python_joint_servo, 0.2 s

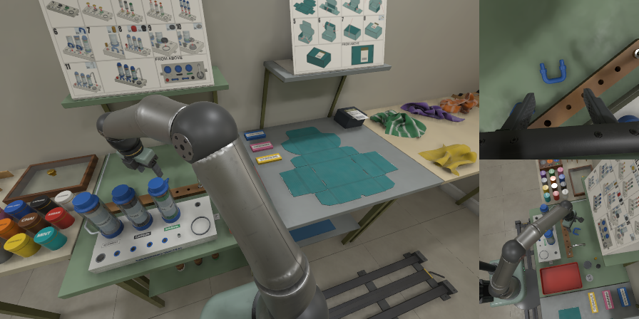R joints -26 33 14 81 -19 64 81, 544 317 108, 14 -9 -99, -57 -82 -1, 71. Torso joints 447. Base. Camera 12 127 603, 70 -20 -69, -28 -96 0
arm.servo_j([-0.458, 0.576, 0.246, 1.419, -0.329, 1.124, 1.408])
arm.gripper.move(0.071)
torso.move(0.447)
base.move(0.000, 0.000, 0.000)

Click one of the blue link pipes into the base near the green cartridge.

arm.servo_j([-0.459, 0.634, 0.243, 1.427, -0.369, 1.047, 1.349])
